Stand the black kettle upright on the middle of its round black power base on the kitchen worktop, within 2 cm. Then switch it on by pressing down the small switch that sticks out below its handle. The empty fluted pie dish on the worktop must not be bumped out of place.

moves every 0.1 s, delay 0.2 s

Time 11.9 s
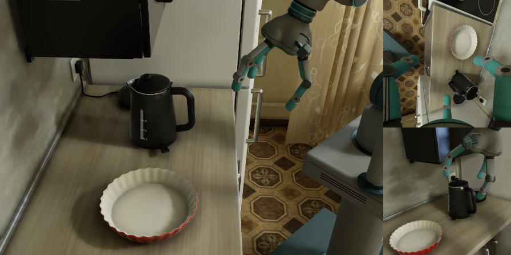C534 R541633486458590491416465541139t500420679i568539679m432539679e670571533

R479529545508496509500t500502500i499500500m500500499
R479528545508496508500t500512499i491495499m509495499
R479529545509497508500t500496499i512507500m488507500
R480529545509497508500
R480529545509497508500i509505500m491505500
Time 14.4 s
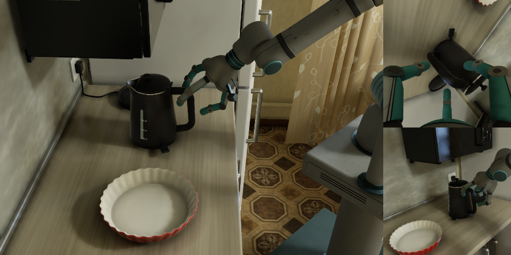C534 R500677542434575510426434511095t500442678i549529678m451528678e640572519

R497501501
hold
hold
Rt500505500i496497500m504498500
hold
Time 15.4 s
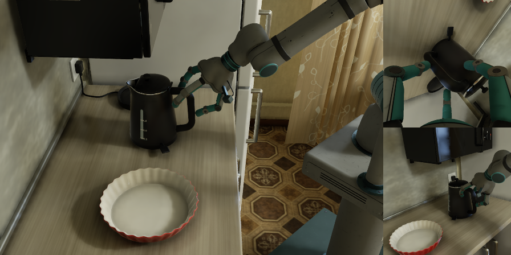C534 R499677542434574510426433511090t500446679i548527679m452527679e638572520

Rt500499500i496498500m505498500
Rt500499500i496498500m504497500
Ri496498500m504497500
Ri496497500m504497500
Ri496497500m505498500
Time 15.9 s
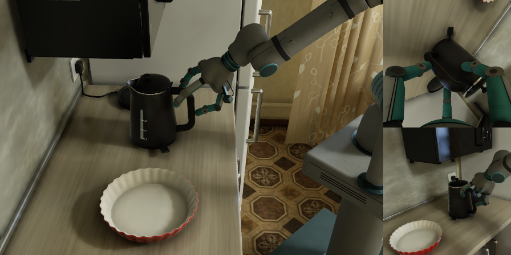C534 R499677542434574510426433511081t500447679i542525679m458524679e638572519

Ri496498500m505498500
Ri496498500m505498500
Ri496498500m504497500
Ri496498500m504497500
Ri496498500m504497500
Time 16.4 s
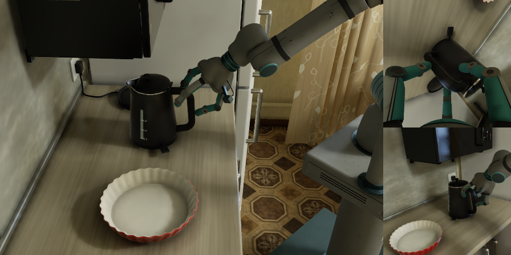C534 R499677542434574510426433511071t500447679i537521679m465521679e638572520

Ri496498500m504497500
Ri496498500m505497500
Ri496498500m505498500
Ri496498500m505498500
Ri496497500m505497500
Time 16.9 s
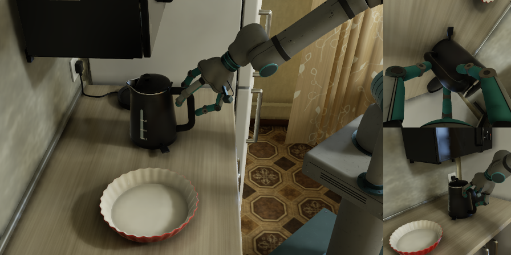C534 R499677542434574510426433511062t500447679i531518679m471516679e638572520

Ri496497500m504497500
Ri496497500m505497500
Ri496498500m505497500
Ri496498500m505497500
Ri496498500m505497500
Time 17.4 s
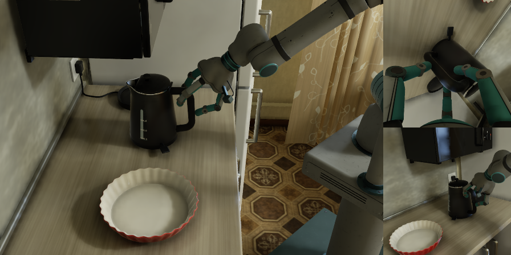C534 R499677542434574510426433511052t500447679i525514679m478513679e638572520

Ri496498500m505497500
Ri496498500m505497500
Ri496497500m505497500
Ri496497500m505497499
Ri495497500m505497499
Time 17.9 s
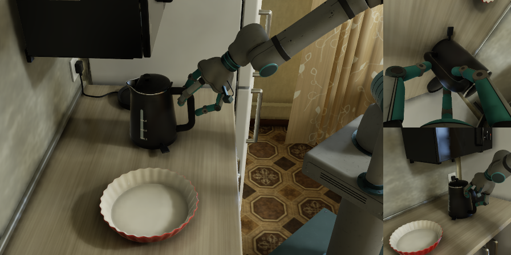C534 R499677542434574510426433511042t500447679i520511679m485509679e638572520

Ri495498500m505497500
Ri495498500m504498500
Ri495497500m505497500
Ri495497500
Ri495497500
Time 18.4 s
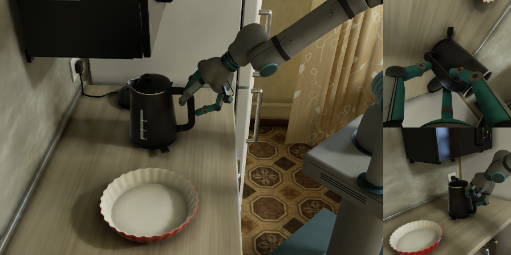C534 R499677542434574510426433511031t500447679i512507679m492504679e638572520

Ri494497499
Rt500507499i491495494m509495494
Rt500520494i477487481m525487480
Rt500532488i465480466m537480465
Rt500533487i463480463m540479461
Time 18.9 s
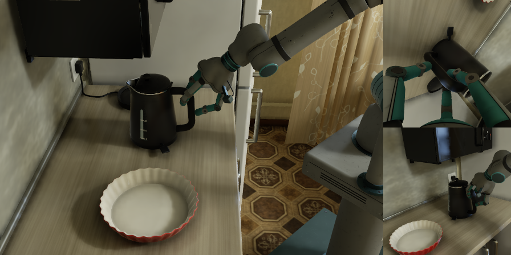C534 R499678542434575510426433511024t500450678i508503678m494501679e638572519

R500498500500500501500i463480464m540479461
R500498500
Rt500524492i468483471m535482469
Rt500519494i472485477m530485475
hold
hold
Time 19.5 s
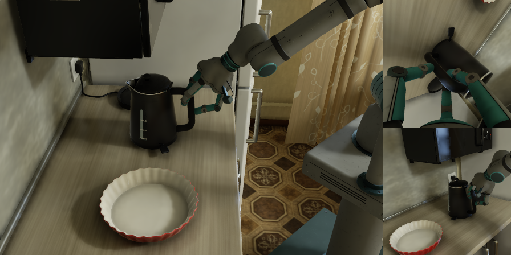C534 R499678542435575510426434511020t500454676i507503678m494501678e638572519

hold
R500497502
Rt500525492i467482471m536482468
R500497502t500528490i464481466m538480463
Rt500530489i462480464m540479461
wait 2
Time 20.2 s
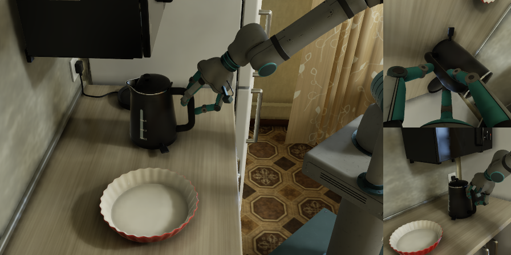C534 R499678542435575510426434511020t500454677i508503678m495501678e638572519

R500494502
R500490502
R500483502
R499477501i462480463
R499474500m540478459
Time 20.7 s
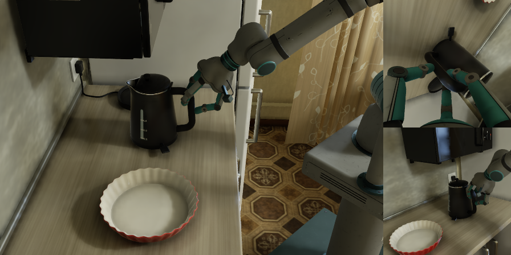C534 R499677542435576510425435511020t500455676i508502678m495501679e638572519

R498473501
R500475502
R501482502
R500489502501500506500t500528490i461478461
hold
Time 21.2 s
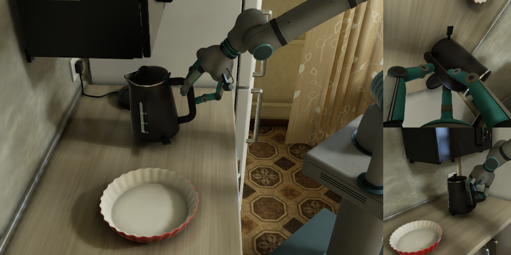C534 R499668542437577509424436511020t500455676i508504679m495502679e641569519

hold
R501496502501500505500
R501495502501500506500m541478457
hold
hold
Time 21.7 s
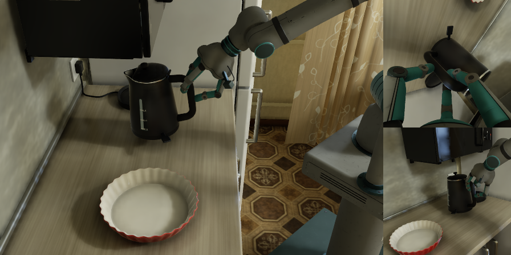C534 R499666542435575510425434511020t500455676i508503679m495502679e642570519

hold
hold
R500494504
R500494504501500506500
R500494504t500527490i461478460m541477456
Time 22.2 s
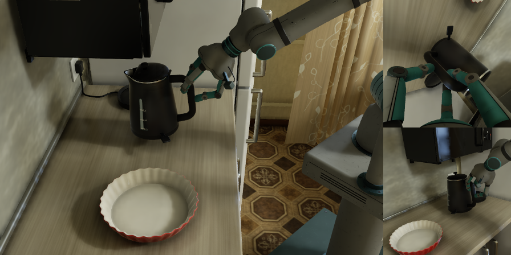C534 R499666542434575510426434511020t500455676i508503679m495502679e642570519

hold
hold
hold
R500494505
R499494509
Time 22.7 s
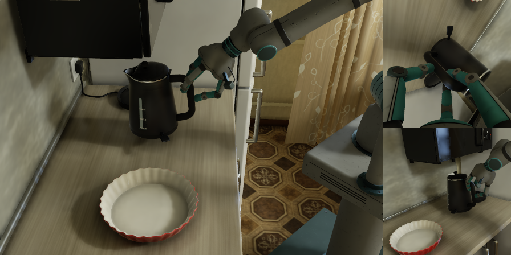C534 R499666542434574510427433510020t500455676i508503679m495501679e643570519

R498495515500501505500
R497496520500501506500
R495497526501501506500t500527491i461478459m541477455
R493495532502501506500
R492496537
